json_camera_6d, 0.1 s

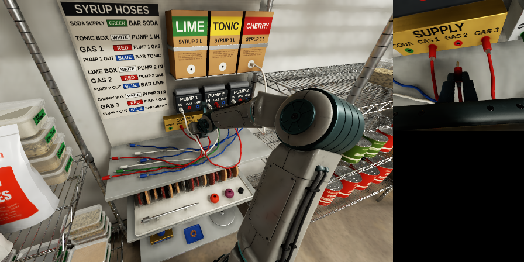R -6 5 804, -30 21 93, 94 -11 33, 13. Base. Head -23 34. Camera 531, 0 -83 -56
{"arm": {"position": [-0.006, 0.005, 0.804], "rotation": [-0.170, -0.971, 0.165, 0.937, -0.108, 0.331], "gripper": 0.013}, "base": [0.000, 0.000, 0.000], "head": [-0.405, 0.594]}

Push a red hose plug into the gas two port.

{"arm": {"position": [-0.008, -0.005, 0.814], "rotation": [-0.171, -0.971, 0.165, 0.937, -0.109, 0.331], "gripper": 0.000}, "base": [0.000, 0.000, 0.000], "head": [-0.404, 0.595]}
